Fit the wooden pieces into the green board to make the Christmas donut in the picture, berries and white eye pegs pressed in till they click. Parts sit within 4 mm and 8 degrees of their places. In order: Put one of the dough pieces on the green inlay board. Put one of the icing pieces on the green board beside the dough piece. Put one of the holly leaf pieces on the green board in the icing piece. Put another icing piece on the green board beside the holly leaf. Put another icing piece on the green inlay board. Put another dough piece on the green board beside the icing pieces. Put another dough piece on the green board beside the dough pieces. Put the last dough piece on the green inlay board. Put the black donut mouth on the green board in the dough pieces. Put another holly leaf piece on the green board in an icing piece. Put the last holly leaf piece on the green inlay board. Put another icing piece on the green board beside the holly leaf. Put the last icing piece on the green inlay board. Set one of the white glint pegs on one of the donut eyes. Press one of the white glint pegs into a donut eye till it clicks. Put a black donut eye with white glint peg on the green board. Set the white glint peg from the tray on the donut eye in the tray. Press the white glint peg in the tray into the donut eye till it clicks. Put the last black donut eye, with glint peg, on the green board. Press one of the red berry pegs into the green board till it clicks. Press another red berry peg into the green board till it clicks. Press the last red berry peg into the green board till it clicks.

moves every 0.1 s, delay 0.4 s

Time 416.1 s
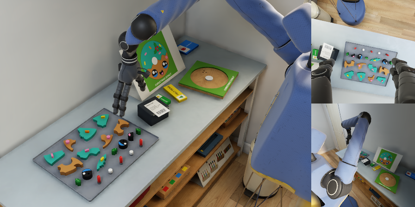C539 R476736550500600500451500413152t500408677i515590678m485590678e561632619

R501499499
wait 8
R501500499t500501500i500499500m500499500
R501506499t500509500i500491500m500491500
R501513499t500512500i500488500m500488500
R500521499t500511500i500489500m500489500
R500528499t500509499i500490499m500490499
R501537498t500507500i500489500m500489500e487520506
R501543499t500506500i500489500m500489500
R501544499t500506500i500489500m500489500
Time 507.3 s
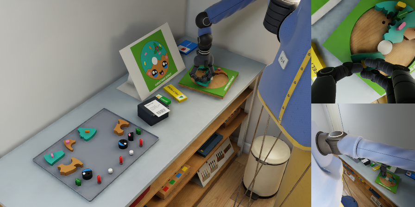C539 R567807683503600501597497524000t500488659i515512661m485504658e654672717

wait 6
Rt500506497i500490495
hold
hold
R501502500500499500500
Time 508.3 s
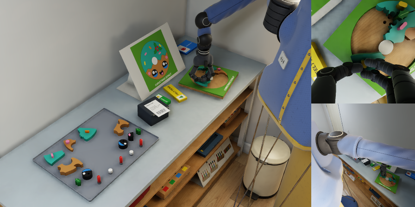C539 R566807683503600500597497524000t500488659i515512661m485504658e654672717

R502505500
R501506500
R501504499
R500502499
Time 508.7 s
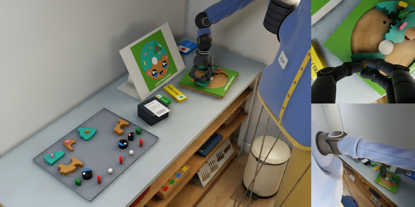C539 R566807683503600500597497525000t500488660i515512661m485504658e653672717

hold
hold
hold
R501501499
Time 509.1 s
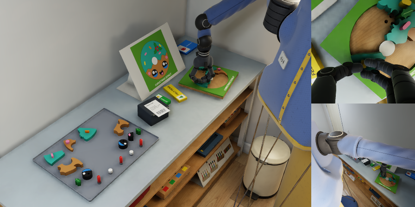C539 R567810683503600500597497525000t500488660i515512661m485504658e652672718

R501503499
hold
R501502499
hold
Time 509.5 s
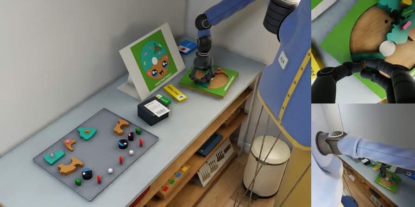C539 R567810683503600500597497525000t500488660i515512661m485504658e652672718

hold
R501495499
R501490499e505500499
R500489499500499500500e505501499
R500491498500498500500
hold
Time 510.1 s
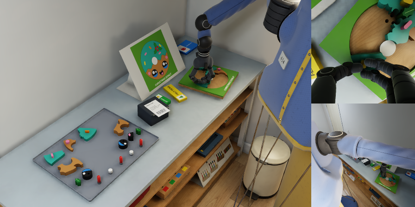C539 R567810683503600501597497525000t500488660i515512661m485504658e652671718

hold
R500499500
hold
hold
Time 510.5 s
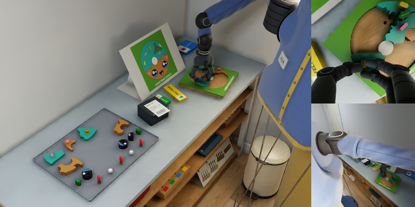C539 R567807683502600500596498527000t500488660i515512661m485504658e654671717

hold
hold
hold
hold
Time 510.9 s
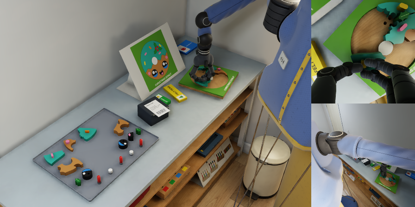C539 R567807683503600500596497527000t500488660i515512661m485504658e654671717

R500502499500499500500
R500505498
R500506499
R500505499
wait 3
R501501499
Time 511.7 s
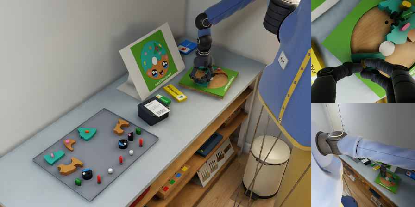C539 R566809683503600500596497528000t500488660i515512661m485504658e652671718

R501503499
R500502499
hold
R500500499e500505499
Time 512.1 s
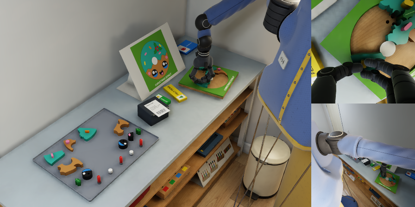C539 R567810683503600500596497528000t500488660i515512661m485504658e652671718

hold
hold
Rt500505497i500493496
Rt500502499i500497499
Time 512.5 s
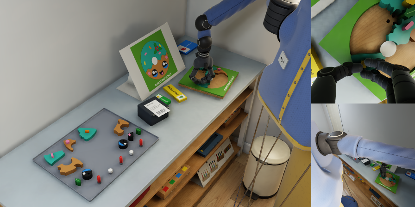C539 R567811683503600500596497528000t500488660i515512661m485504658e652672718

Rt500499500i500501500m500501500
Rt500497500i500502500m500502500
Rt500496500i500504500m500504500
Rt500495500i500505500m500505500
Rt500495499i500505499m500510501
Rt500497499i500502499m500509502
Ri500500499
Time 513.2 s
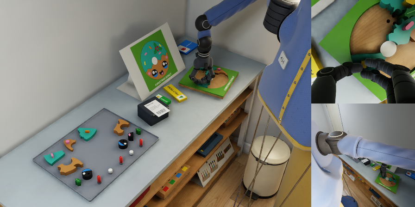C539 R567811683503600500596497528000t500487660i515513661m485505658e652672718

hold
R500498499m500502501
R500493499
R500488499
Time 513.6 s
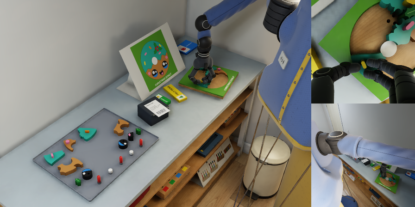C539 R567811683503600500596497528012t500482659i515518660m485514659e652672718

R498480497
R494475494e499497500
R484471488e488500502
R473471480t500497500i500503500m500504500e472500505
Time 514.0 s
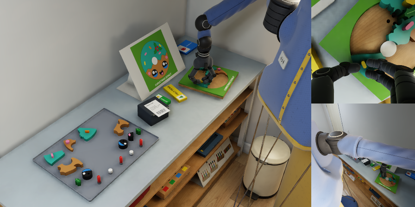C539 R567809683503600500596497528013t500481659i515517660m485516660e653671717

R461476471500504499500e450499508
R452482465500508499500t500497500e434497508
R446488462500509500500e424494505
R445492460500508500500e420493501
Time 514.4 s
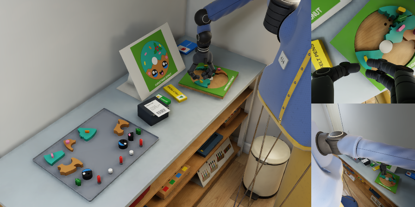C539 R562799679502600500596498528013t500481659i515517660m485517660e649670718

R445496459500508500500e419492497
R446497460500507500500e421490492
R448498461499507500500
R447498461499507501500
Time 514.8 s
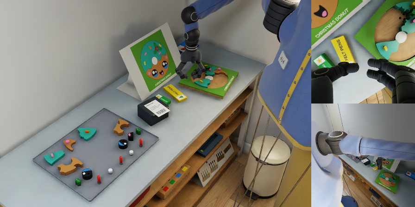C539 R542793666502600500598498517020t500478659i515520660m485520660e619668721

R448498461500507501500
R447498460500507501500
R447498460500507501500
R447498460500507501500e439492469
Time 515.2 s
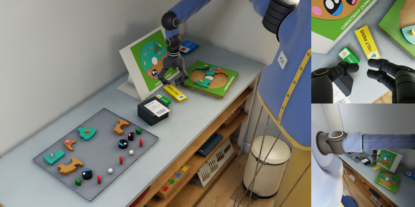C539 R519792649503600500600497507020t500478659i515520660m485520660e584663715

R446498460499507501500e442491467
R447498461500507501500e445493465
R447498460500507501500e447494462
R448498460500507501500
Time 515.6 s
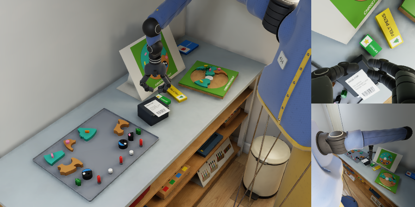C539 R495792633503600500600497496020t500478659i515520660m485520660e555658703

R447498461500507501500
R446498461500507502500
R447498461500507502500e459501454
R447498460500507501500e459501452
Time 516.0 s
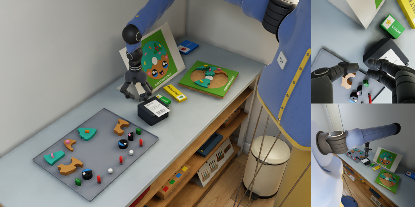C539 R472792617502600500599498486020t500478659i515520660m485520660e531656686

R447497460500507501500e462504451
R447497460500507502500
R448501461501507502500
R446500460501508501500
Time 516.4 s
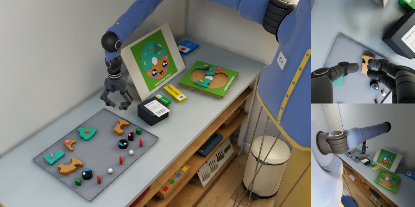C539 R449793600502600499597498476020t500478659i515520660m485520660e513656667

R447503460500508501500e468513437
R448507462500508502500e473515436
R453512465501508502500
R460518470501506502500
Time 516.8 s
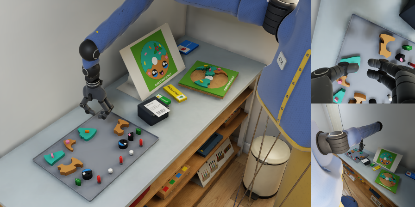C539 R426792584502600499594498466020t500478659i515520660m485520660e498659644

R471523478
R480525486
R491521494
R497516498
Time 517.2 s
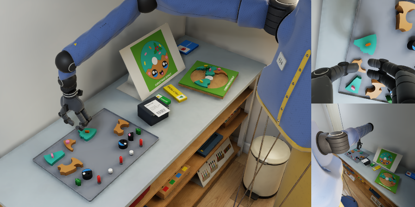C539 R405797569502600499589498455020t500478659i515520660m485520660e488666618

R501508500
hold
R502498500
hold
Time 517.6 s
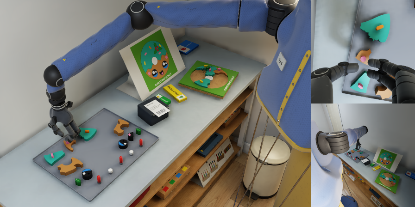C539 R397807563501600500589499454020t500478659i515520660m485520660e486674606

hold
hold
hold
R503498500
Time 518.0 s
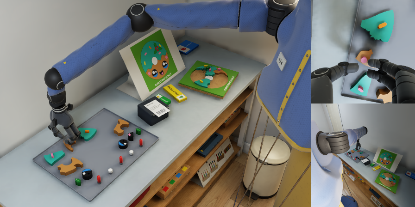C539 R396808563500600500589500454020t500478659i515520660m485520660e486674607

hold
hold
R502498499
hold
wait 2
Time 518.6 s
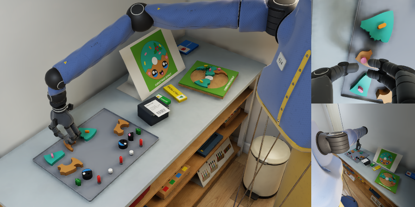C539 R397808564500600500589500454020t500478659i515520660m485520660e487674607

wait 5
R502503500500501500500
R502508500
R502510500
R502509499
R502507499
R502506499
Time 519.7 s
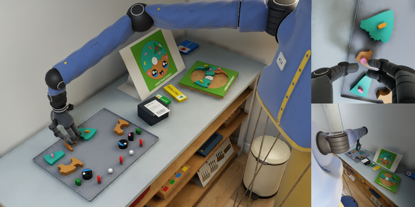C539 R397810564500600500588500453020t500478659i515520660m485520660e487675607

R502503500
hold
hold
Rt500506500i500496500m500496500
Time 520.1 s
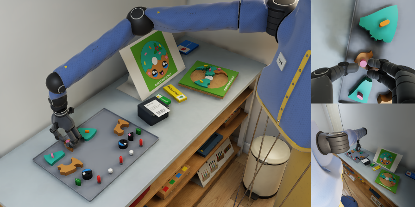C539 R397814564500600500588500453020t500478659i515520660m485520660e487678605

Ri500495500m500495500
Rt500506500i500495500m500495500
Rt500504500i500495500m500495500
Rt500498500i500500499m500495500
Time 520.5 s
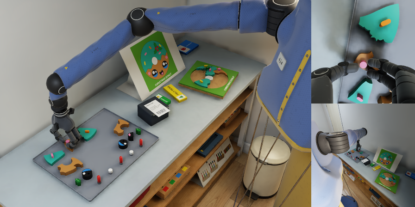C539 R397814564500600500588500453018t500479659i515520660m485520660e487679605

Ri500500499m500495500
Rm500495500
Rm500495500
Rt500502499i500499500m500500499
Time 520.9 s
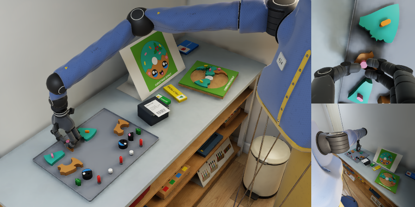C539 R397814564500600500588500453009t500483659i515517661m485514660e487678605

Rt500505498i500497499m500499499
Rt500506497i500496498m500498498
Ri500496498
Rt500504498i500495498
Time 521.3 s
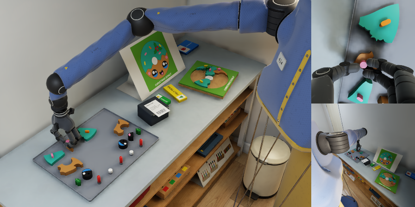C539 R397815564500600500588500453009t500481659i515517660m485509660e487679605

R501495500t500504498i500494498m500498499
R501492500
R501488499t500505498i500493497
R502485499m500499500
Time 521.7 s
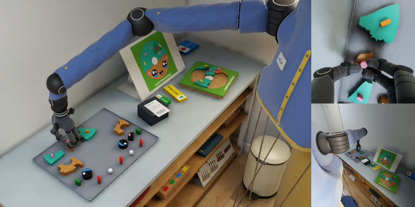C539 R397814564500600500588500453006t500484658i515517660m485507658e487679605

R502484499
R501486500t500505498i500492497m500499500
R501492499i500492496m500499500
Rt500506498i500491496
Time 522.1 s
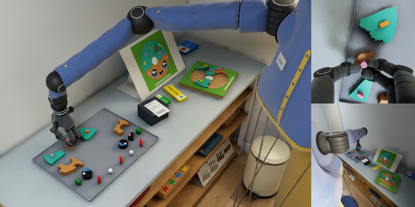C539 R397811564500600500588500453004t500484658i515517661m485506658e487676607

Rm500499500
R502498500t500506497
R502496500t500506497i500490495m500498500
R503490500i500489495
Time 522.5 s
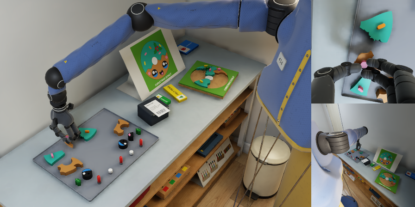C539 R397808564500600500588500453004t500485658i515517661m485505658e487674608

R505482501t500507497
R510474505m500499499e501485512
R518469510e505478524
R531469518500497500500
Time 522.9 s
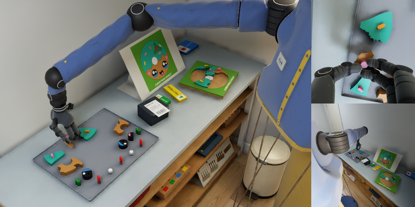C539 R397806564500600500588500453003t500485659i515517661m485503658e487673609

R543472526500494499500
R551480531500491499500
R556486533500490499500
R558492534500490499500
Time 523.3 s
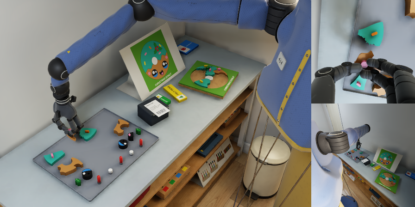C539 R404795568499600500589501455002t500486659i515518662m485503657e490663622

R559496535500490498500e528492552
R559498536500491498500e530494549
R559499535500491498500i500488493e532496548
R559499535500491499500e535499547
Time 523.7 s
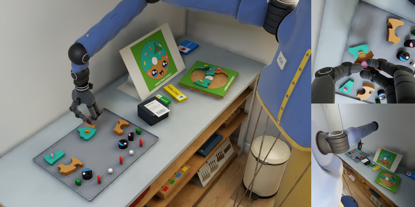C539 R426789581499600500594501467002t500486659i515518662m485503657e500657648

R559500535500491499500e537501545
R559500535500491499500e541502546
R558498535500491499500e542503542
R558499535500492498500e545503542
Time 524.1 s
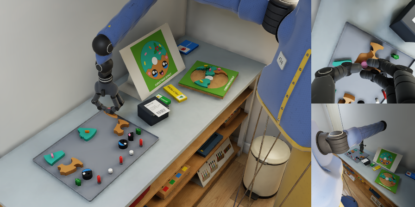C539 R451789596499600500598501480002t500486659i515517661m485503657e515654669

R559499535500492498500
R559498535500491499500
R558499534500491499500
R558499535500491499500
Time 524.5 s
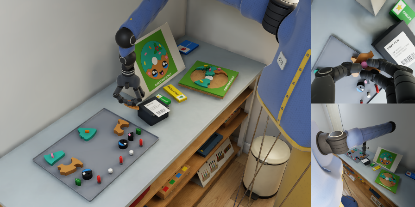C539 R475789611499600500600501492002t500486659i515517661m485503657e533655688

R558499535501492499500
R558499534501492500500
R557498533500491500500
R557499533500491499500e577513524
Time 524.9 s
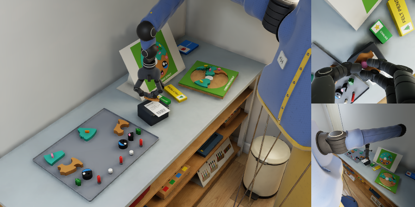C539 R499789626500600499600500505002t500486659i515517661m485503657e558658705

R556499533500492499500e579517519
R553499531500493499500
R553499531501492499500
R553500531501492499500e581513505
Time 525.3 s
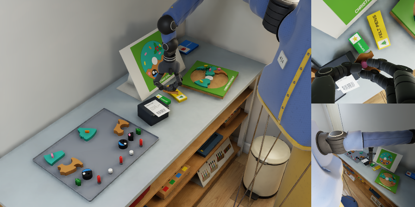C539 R523789641500600500598500518002t500486659i515517661m485503657e588663716

R553500531501492500500e586512500
R552502531500492500500e583508494
R554505532500490500500e583503489
R553510531501490500500t500505497i500487493e578503485
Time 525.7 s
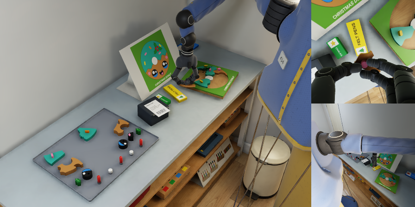C539 R546789654500600500596500529002t500486659i515517661m485503657e622669721

R548515528501492500500e567503483
R539520523500495500500e549495486
R528525517e523485493
R517524510
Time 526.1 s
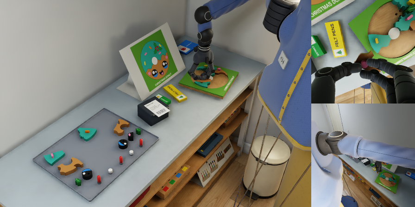C539 R568792668500600500591500542002t500486659i515517661m485503657e657672716

R507520504501500500500
R502513501
R500505499
hold
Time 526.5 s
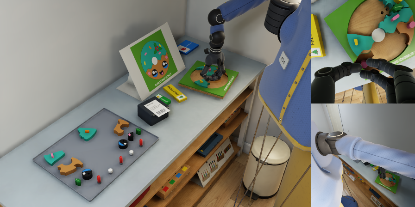C539 R581802675500600499589500546002t500485659i515517661m485503657e670668713

hold
hold
hold
hold
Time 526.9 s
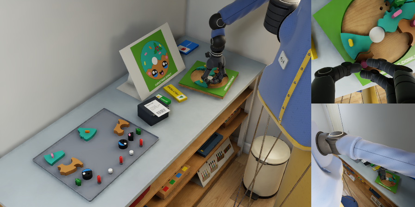C539 R581806676500600500589500546002t500485659i515517661m485503657e669669713

R498499499
R497499499
hold
hold
hold
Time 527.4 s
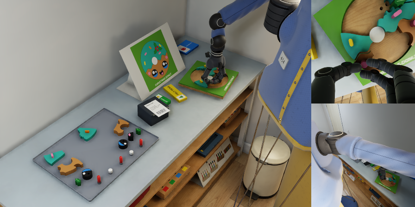C539 R581805676500600500589500546002t500485659i515517661m485503657e669669713

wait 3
R499502499
R499505499
R499506499e497506500
R500505499
R500505499
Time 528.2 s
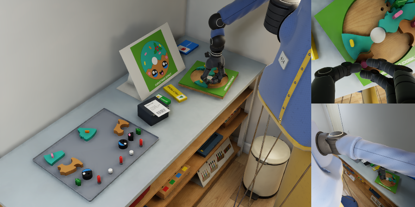C539 R581806676500600500589500546002t500485659i515517661m485503657e668669714

R500506499
R499507499
R499508499t500505499i500487492
R500508499
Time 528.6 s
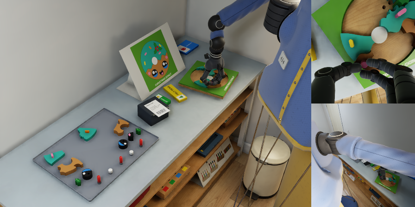C539 R580808676500600500589500546002t500485659i515517661m485503657e667670714

Rt500507498i500489496
hold
hold
R500501499e498503501
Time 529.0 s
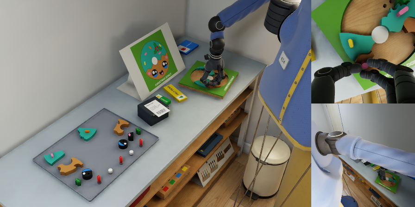C539 R580809676499600500589501546002t500486657i515519660m485503657e667670714

R500494499e499501500
R500485499500500497500e496494503
R500478498499500496500e491491503
R499480498499499492500e473487509
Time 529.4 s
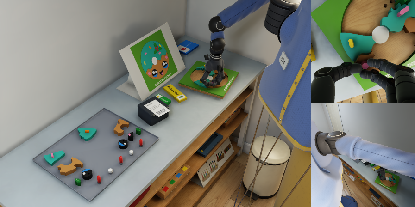C539 R580809676499600500589501546002t500486657i515519661m485503657e668671714

R499488498498498488500e452482514
R497497499498498487500e444482515
R497505499498499490500
R499509499499499494500
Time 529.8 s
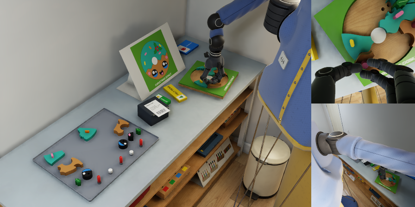C539 R580804676503600499589498546001t500487658i515518662m485503657e664667715

R502509499
R502505499
hold
hold
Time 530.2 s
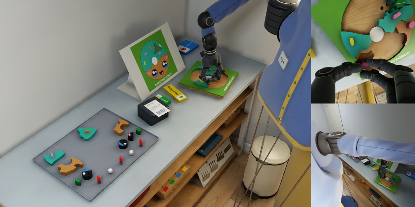C539 R580803676518598496586486548001t500487658i515518662m485503657e647663719

R500499499
hold
hold
R501499499
